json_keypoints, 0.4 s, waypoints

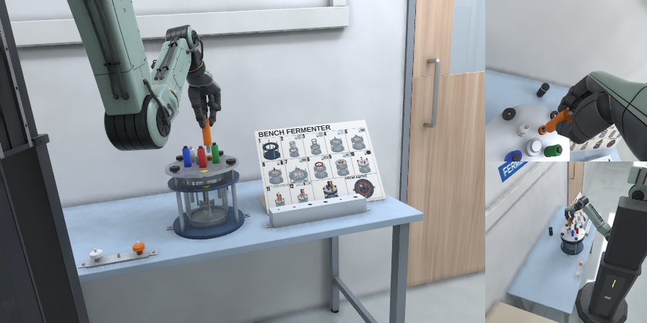R 260 474 327, 0 0 -100, 49 87 0, 16, tips 19 38 148, 31 73 150, 8 73 149, -13 52 67. Base. Camera 195 -532 439, 17 96 -24, 98 -19 -8
{"arm": {"points": [260.3, 474.6, 447.1, 251.2, 458.8, 327.1, 268.9, 490.0, 327.0], "thumb": [19.5, 37.9, 148.3], "index": [31.1, 72.8, 150.1], "middle": [7.6, 73.1, 149.2], "ring": [-13.3, 52.2, 67.1]}, "base": [0.0, 0.0, 0.000]}

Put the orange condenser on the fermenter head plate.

{"arm": {"points": [260.7, 470.7, 436.7, 254.8, 465.5, 316.5, 265.3, 484.0, 317.0], "thumb": [22.4, 60.9, 140.4], "index": [29.1, 60.4, 145.4], "middle": [7.3, 63.0, 144.9], "ring": [-13.3, 51.3, 67.4]}, "base": [0.1, 0.0, -0.001]}
